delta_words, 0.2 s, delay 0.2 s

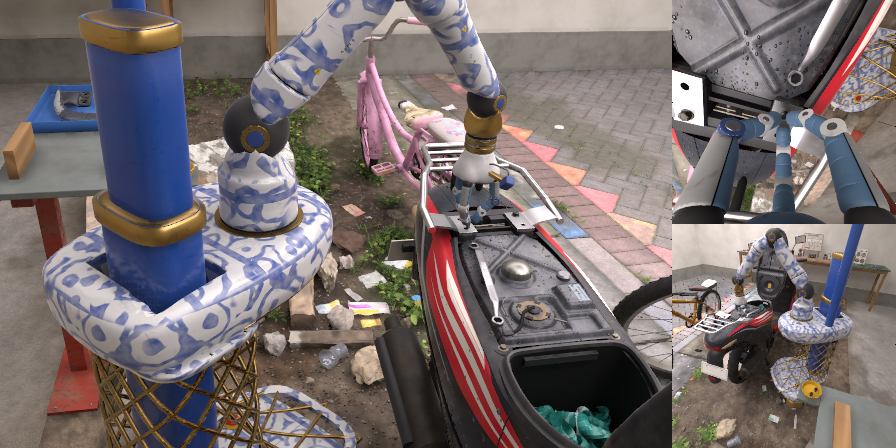R 291 642 1195, -1 100 0, -100 -1 3, 8, tips 0 -12 146, 11 5 146, -10 5 146. Base. Camera 705, 1 49 87, 100 -3 0

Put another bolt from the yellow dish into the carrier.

R down 2 close 8t500507497i494495496m505495497 B500500500
